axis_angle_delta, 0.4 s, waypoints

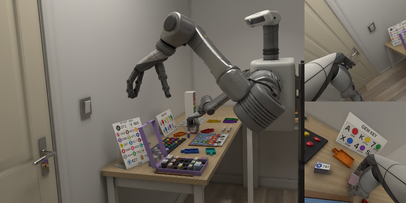R 599 -683 17, 0 0 -100, 95 -30 0, 17, tips 15 26 134, 17 72 135, 7 47 77, -11 44 69. L 394 513 456, 0 0 -100, -100 0 0, 104, tips 9 10 133, 25 -112 135, 7 -113 135, -11 -113 131. Base. Camera -41 1554 609, 38 -91 -16, -93 -37 -6

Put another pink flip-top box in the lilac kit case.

right position: 0.0 0.0 1.7; gripper: 0.2; thumb: 0.1 1.3 -0.3; index: 0.1 -1.2 -0.3; middle: 0.0 0.0 -0.4; ring: 0.0 0.0 -0.5
left position: 0.0 0.0 0.0
base: 0.0 0.0 0.0
